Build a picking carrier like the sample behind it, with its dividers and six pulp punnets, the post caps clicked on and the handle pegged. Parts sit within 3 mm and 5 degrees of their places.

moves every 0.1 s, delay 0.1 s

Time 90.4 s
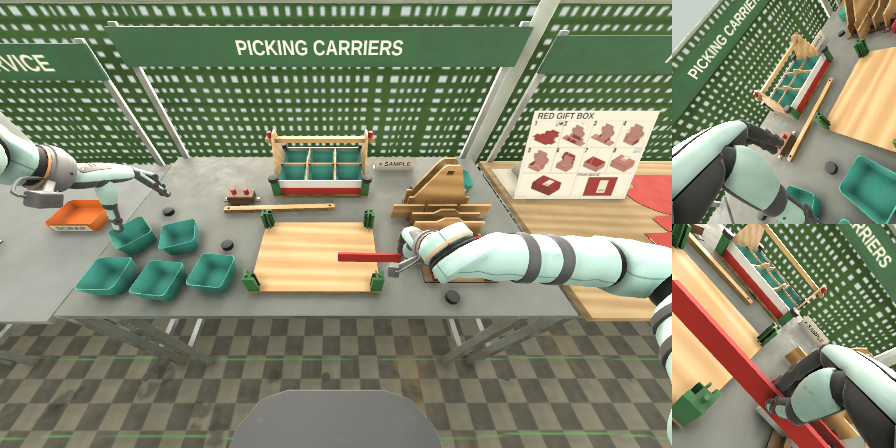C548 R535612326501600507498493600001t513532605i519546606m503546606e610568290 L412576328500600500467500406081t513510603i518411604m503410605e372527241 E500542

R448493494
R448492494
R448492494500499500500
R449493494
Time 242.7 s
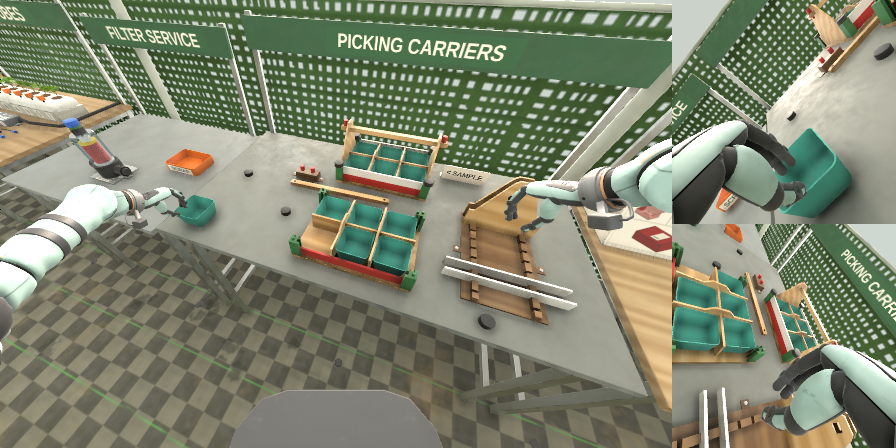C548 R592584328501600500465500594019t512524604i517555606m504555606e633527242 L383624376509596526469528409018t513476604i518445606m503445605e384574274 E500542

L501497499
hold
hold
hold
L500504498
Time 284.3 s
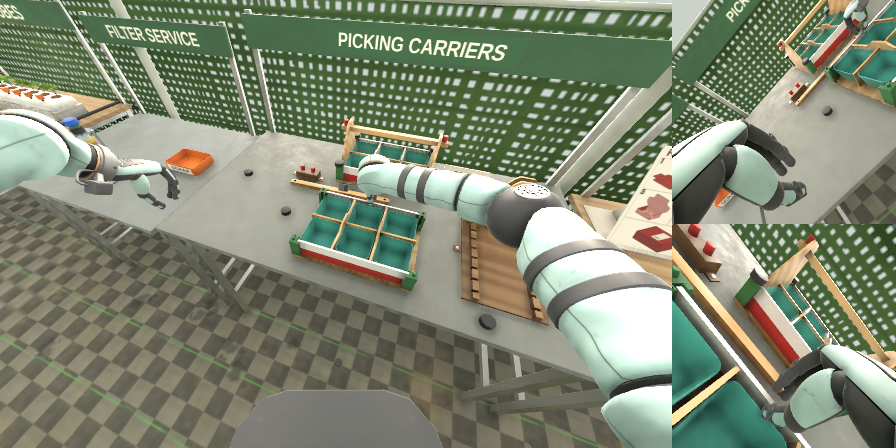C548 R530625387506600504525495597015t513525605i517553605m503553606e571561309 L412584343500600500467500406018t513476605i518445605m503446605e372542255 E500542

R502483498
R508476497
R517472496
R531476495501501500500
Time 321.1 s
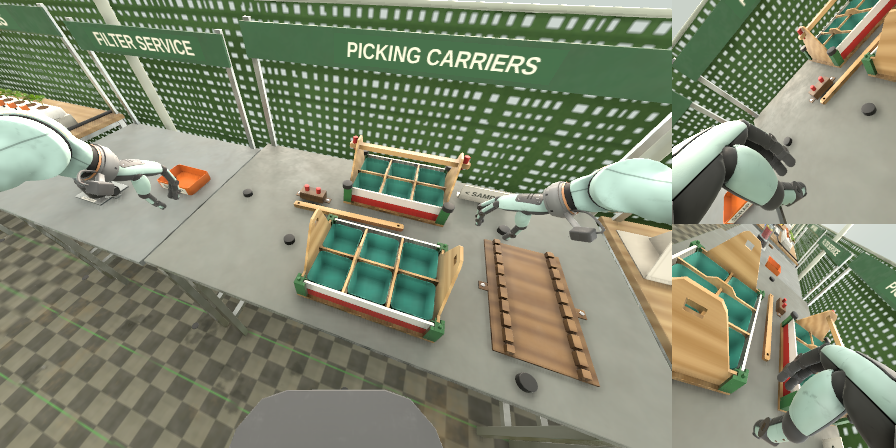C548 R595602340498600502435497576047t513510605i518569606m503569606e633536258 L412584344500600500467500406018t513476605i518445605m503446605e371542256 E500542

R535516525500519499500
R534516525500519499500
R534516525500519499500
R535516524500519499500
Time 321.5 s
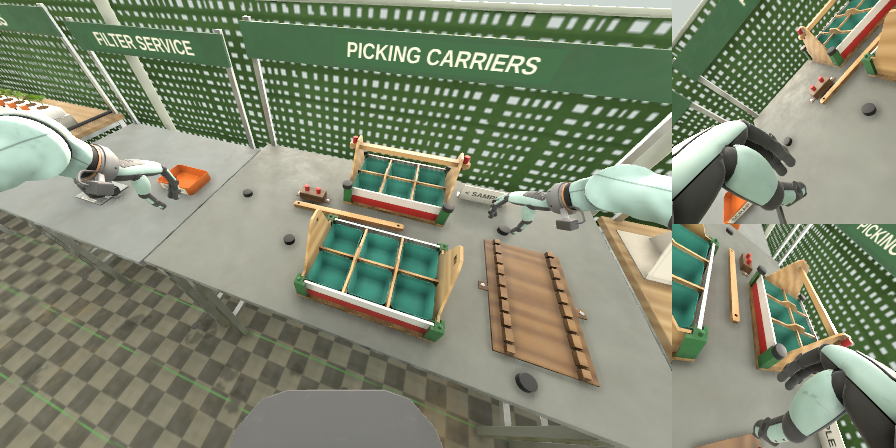C548 R610610352499600501459499591047t513510605i518569606m503569606e631541264 L412584344500600500467500406018t513476605i518445605m503446605e371542255 E500542

R534515524500519499500
R534515525500519499500e489513524
R534516526500519499500e485513527
R533516525500518499500e483518529
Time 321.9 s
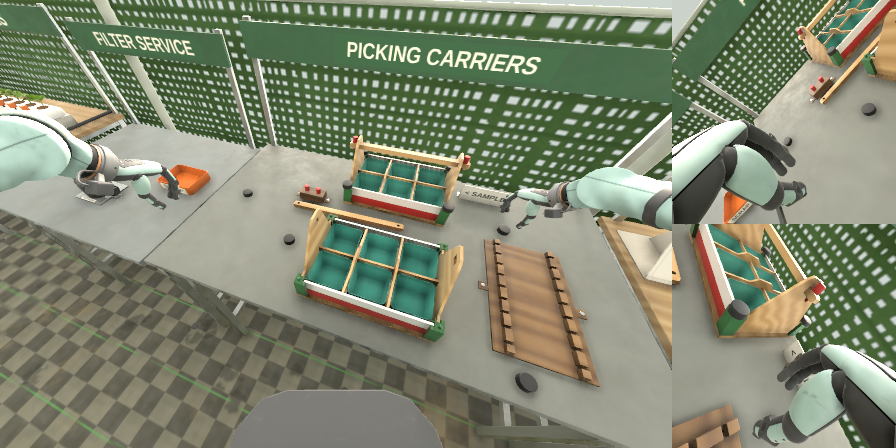C548 R626617363499600500487500599047t513510605i518569606m503569606e626547274 L412584343500600500467500406018t513476605i518445605m503446605e371542255 E500542

R527522519500515499500e483524525
R518529513500511499500
R509527506
R502520501
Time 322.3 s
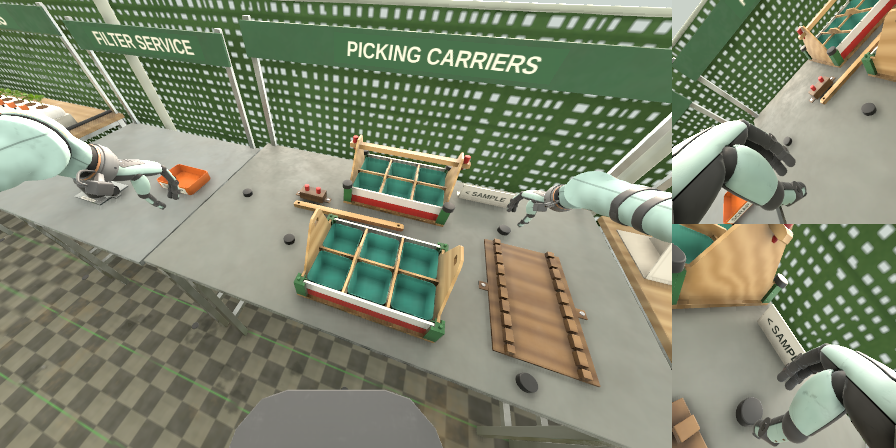C548 R636628371499600499507501600047t513510605i518569606m503569606e620558282 L412584343500600500467500406018t513476605i518445605m503446605e371542255 E500542

R499510499
R499503498
hold
hold
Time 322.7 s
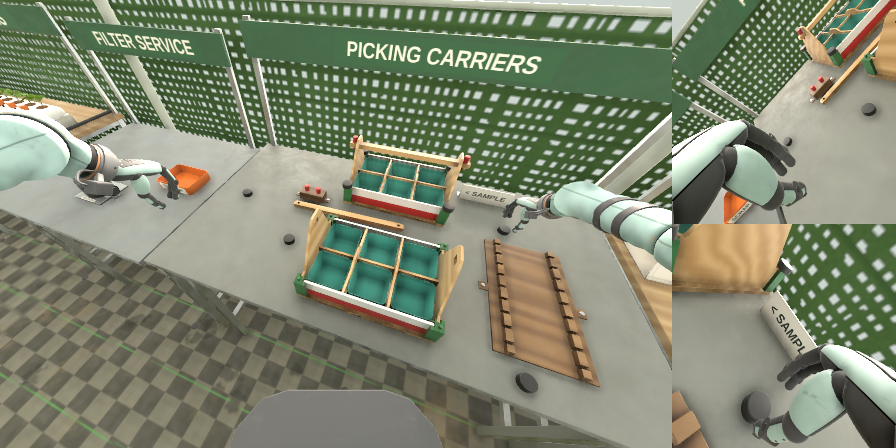C548 R636633371500600499507501600047t513510605i518569606m503569606e619560283 L412584343500600500467500406018t513476605i518445605m503446605e371542255 E500542

R499504500500501500500
R498509500501501500500
R498512499
R498512499
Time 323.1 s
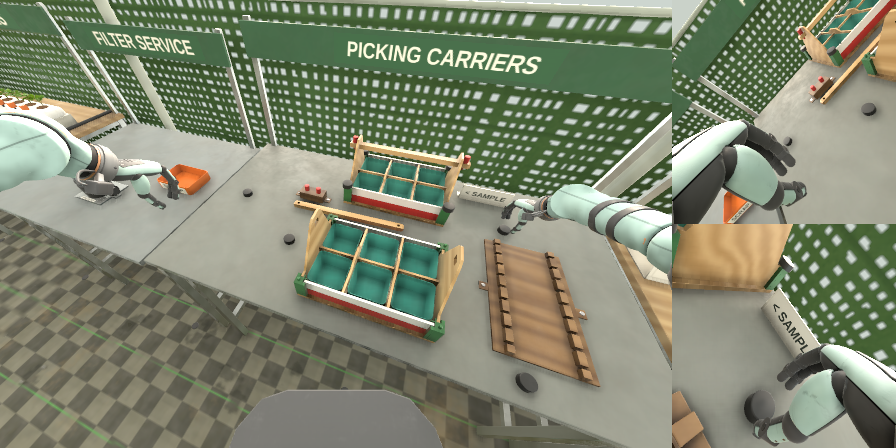C548 R636636372500600500508500600047t513510605i518569606m503569606e618563284 L412584343500600500467500406018t513476605i518445605m503446605e371542255 E500542

R499510499
R499509498
R500504498
R500500499
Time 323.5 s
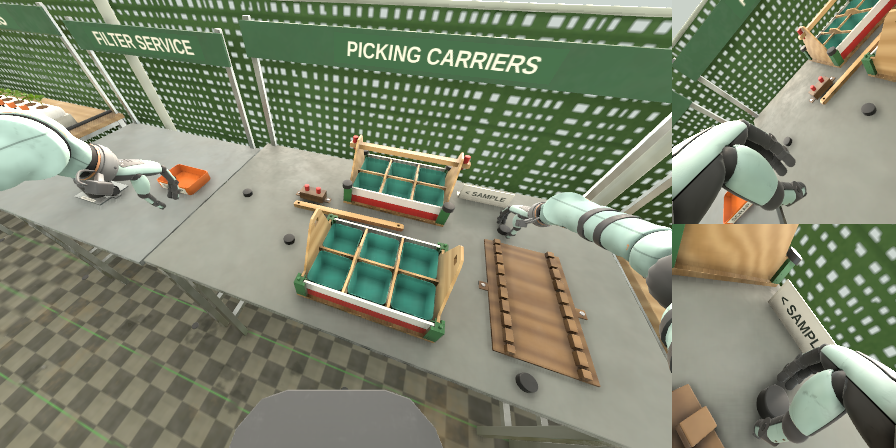C548 R636641371500600500508500600047t513510605i518569606m503569606e616567284 L412584343500600500467500406018t513476605i518445605m503446605e371542255 E500542

hold
hold
Rt500503500i500497500m500497500
Rt500505500i500495500m500494500
hold
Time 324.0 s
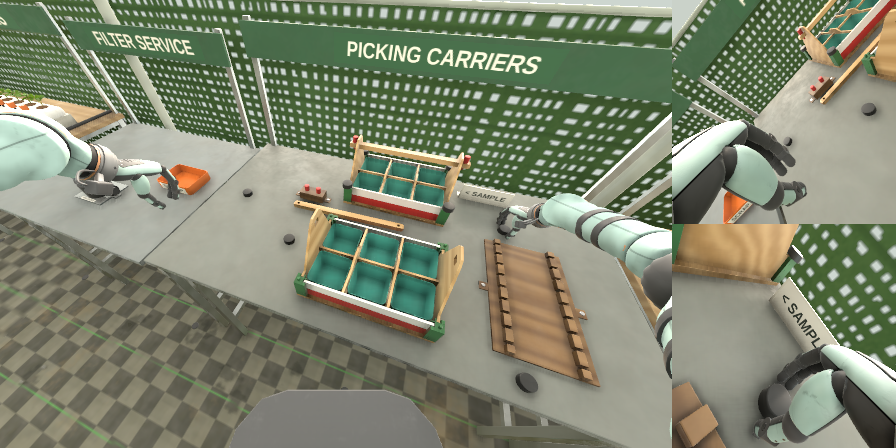C548 R636641372500600500508500600044t513511605i518568606m503568606e616567285 L412584343500600500467500406018t513476605i518445605m503446605e371542255 E500542

Rt500505500i500495500m500494500
Rt500504500i500494500m500494500
Rt500505500i500494500m500494500
Rt500505500i500493500m500494500
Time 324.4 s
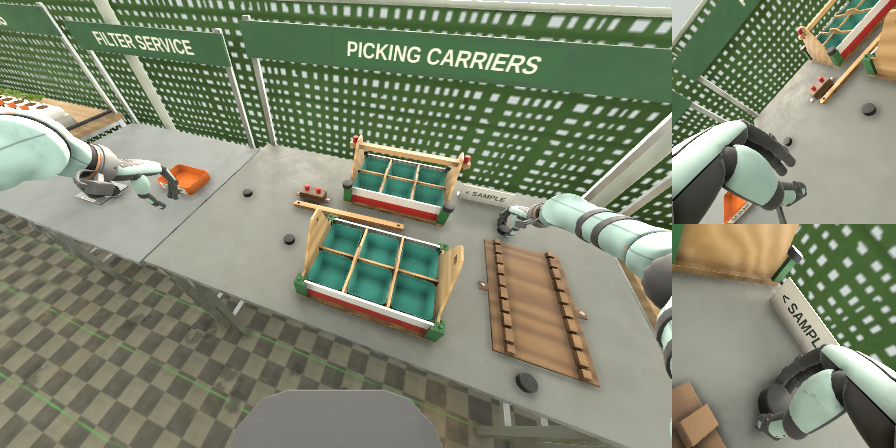C548 R636641372500600500508500600032t513516605i518561606m503560606e616567285 L412584343500600500467500406018t513476605i518445605m503446605e371542255 E500542

Rt500500499i500493499m500499499
Rt500505499i500497499m500498499
Rt500509498i500497499m500498499
Rt500508499i500499499
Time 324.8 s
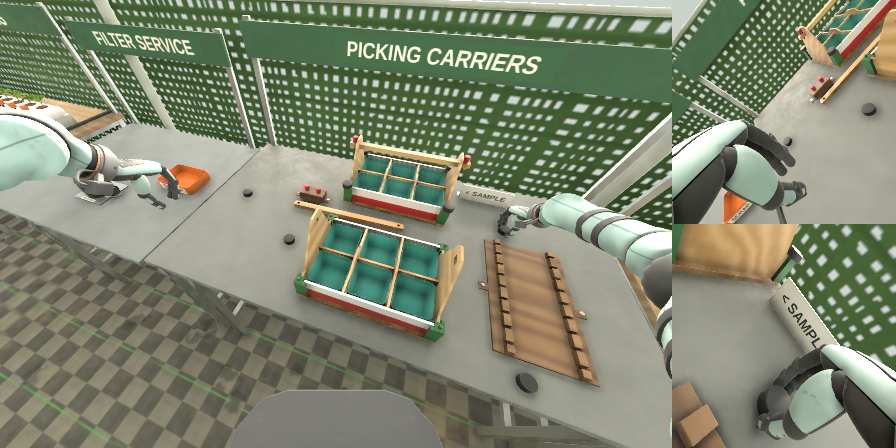C548 R636641372500600500508500600029t513516605i518557606m503558605e616567285 L412584343500600500467500406018t513476605i518445605m503446605e371542255 E500542

Rt500506499
hold
hold
R499490499
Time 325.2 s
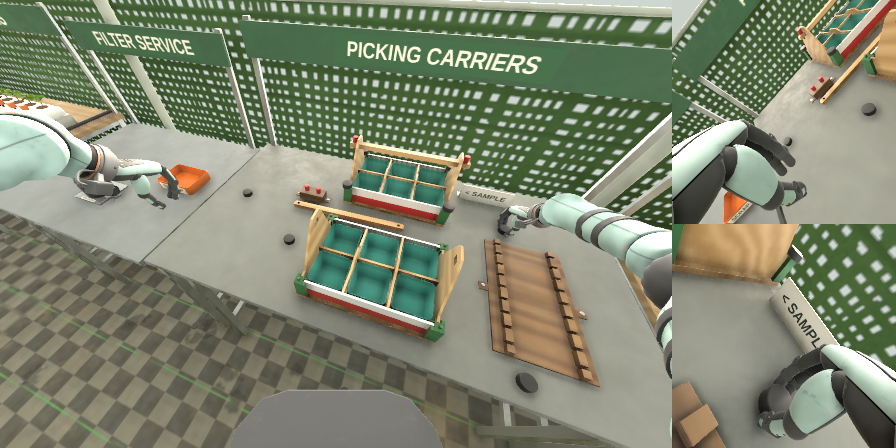C548 R636641372500600500508500600028t513517604i518558605m503558606e616567285 L412584343500600500467500406018t513476605i518445605m503446605e371542255 E500542

R499482499
R499475498
R499470498
R496465497500499500500
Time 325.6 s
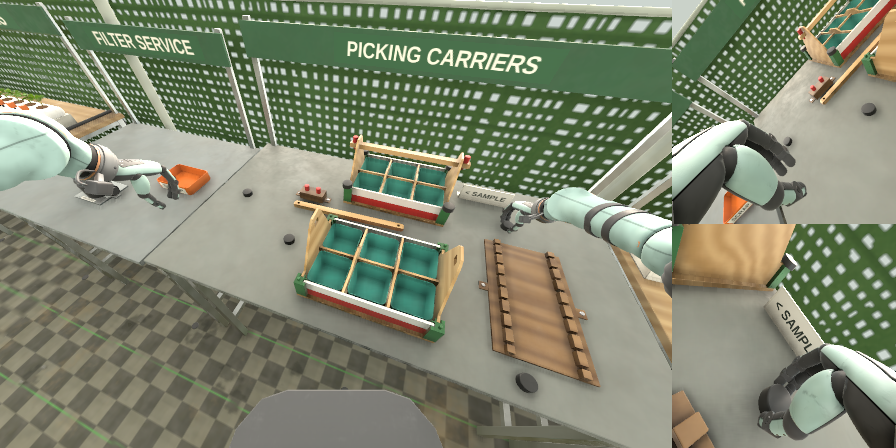C548 R636633372500600500508500600028t513517604i518558605m503558606e620559282 L412584343500600500467500406018t513476605i518445605m503446605e371542255 E500542

R490464495500497500500e509472492
R477473489500492500500i499497499e509472489
R463483482500486500500t501506499i499496499e511480485
R454489478500483500500t501507499m501497499e510485485
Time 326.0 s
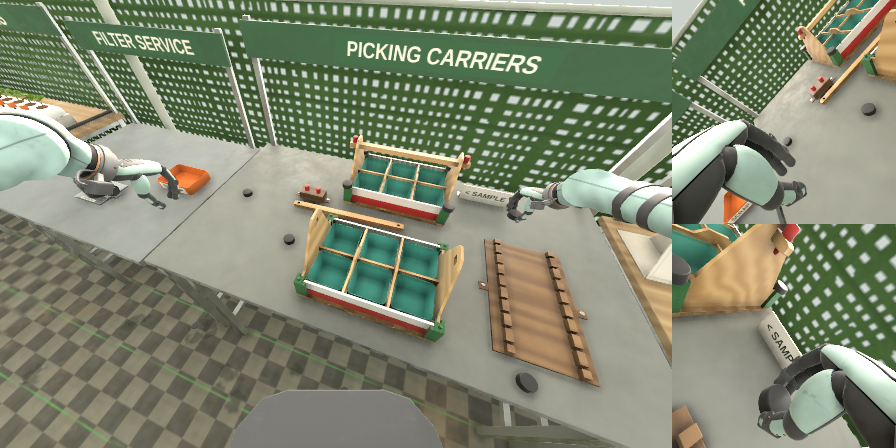C548 R628621368501600501499499600028t513517604i518558605m503558606e625547276 L412584343500600500467500406018t513476605i518445605m503446605e371542255 E500542

R451491478500482501500e507487487
R451491478500482501500
R450492477499482500500t500507499
R450492477499482500500
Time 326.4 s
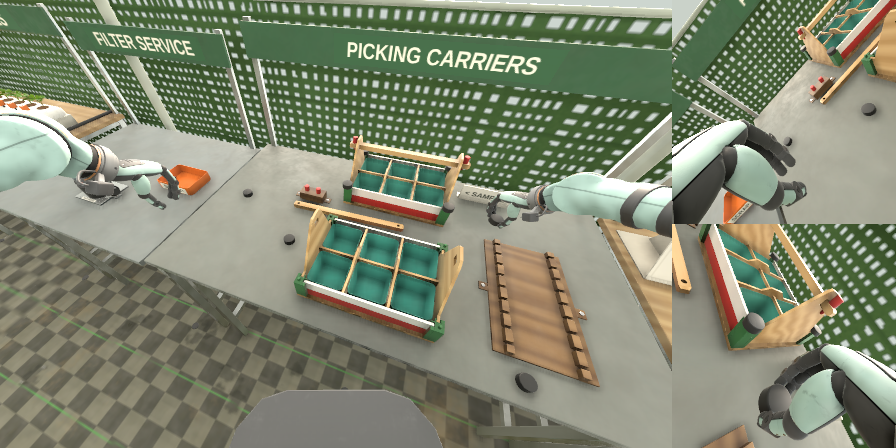C548 R607617359501600501472499596028t513517604i517558605m504558605e628542271 L412585344500600500467500406018t513476605i518445605m503446605e371542255 E500542

R450491477500482501500
R450491477500481501500
R451492478499482501500
R458498481499485501500
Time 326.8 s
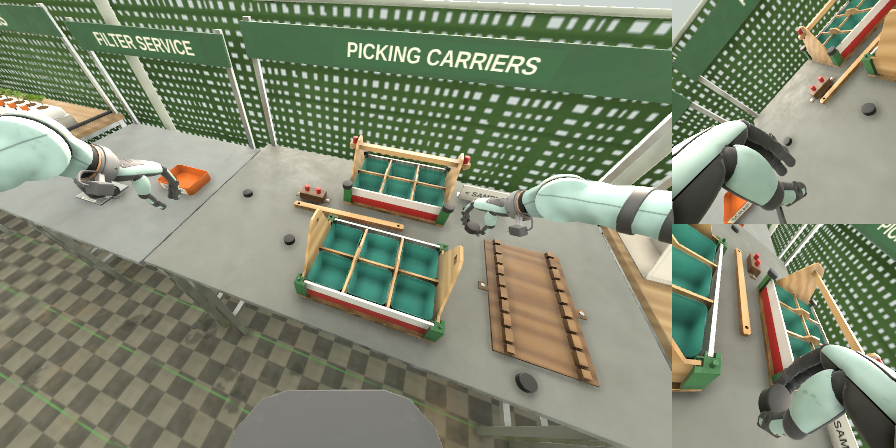C548 R586614349501600501447499585028t513517605i517558605m504558605e628540270 L412585344500600500467500406018t513476605i518445605m503446605e371542255 E500542

R468504485500488500500
R482510491500493500500t500506499i500497500e497504507
R493514496500497501500t500505499m500498499e496504508
R498509499e497505506
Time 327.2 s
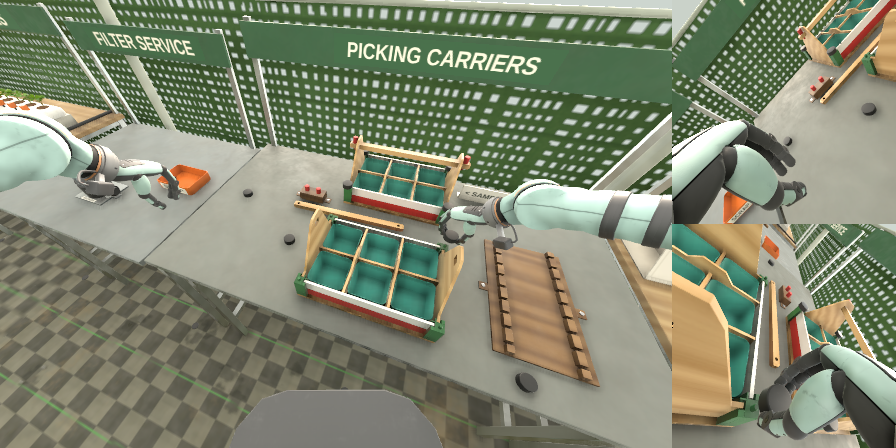C548 R574617344501600501435500576028t513517605i517558605m504558605e627541272 L412584343500600500467500406018t513476605i518445605m503446605e372542255 E500542

R500502499
hold
hold
R500502499499500501500t500507499i500496499
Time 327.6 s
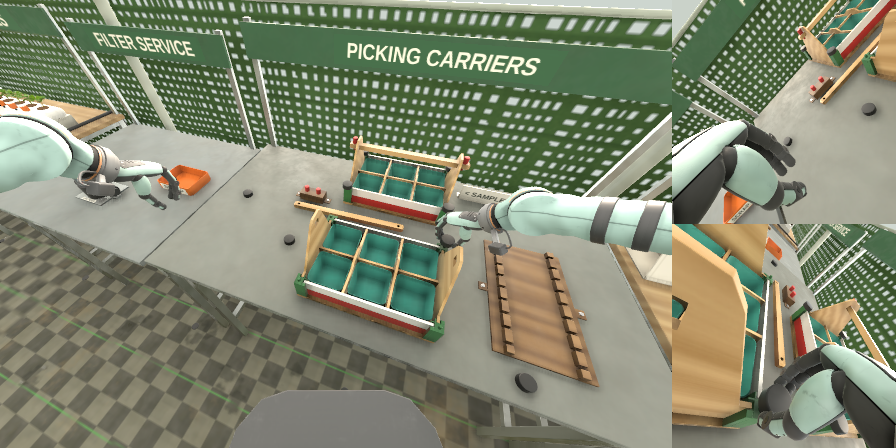C548 R574619344500600501435499576028t513517604i518558605m504558605e627542273 L412585344500600500467500406018t513476605i518445605m503446605e371542256 E500542

R501505499499500502500t500511498i500494499m500496499
R501505499t500512498i500493499
R501503498
R500502498
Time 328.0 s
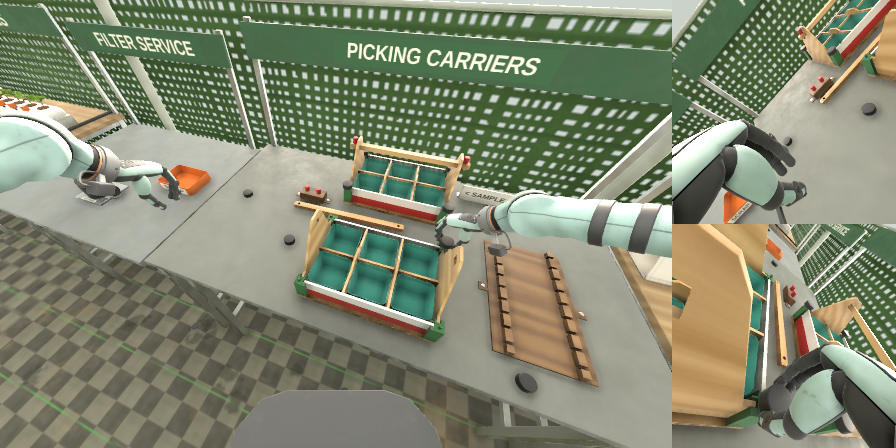C548 R574622344498600500435499576027t513518604i518557606m503558605e627544273 L412585344500600500467500406018t513476605i518445605m503446605e371542255 E500542

R500502499
R500502499
R500501499
R500500499
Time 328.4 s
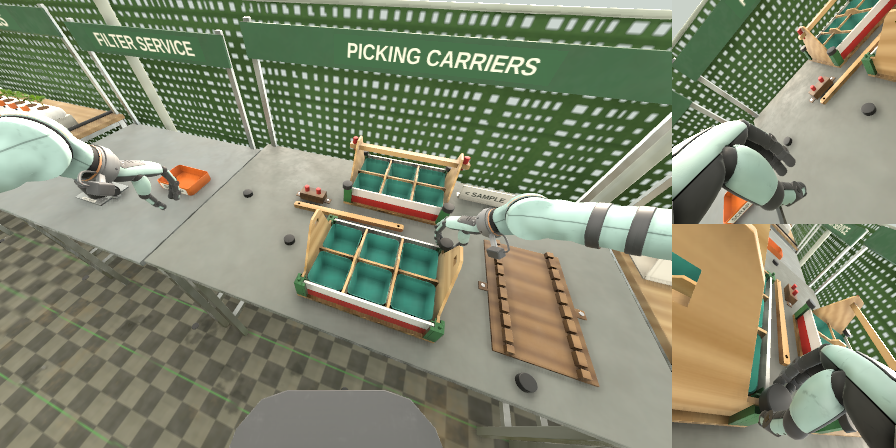C548 R574623344498600500435499576027t513519604i518557606m503558605e627544273 L412585344500600500467500406018t513476605i518445605m503446605e372542256 E500542

hold
hold
Rt501508498i500495498m500497499
Rt500503500i500498500m500499500
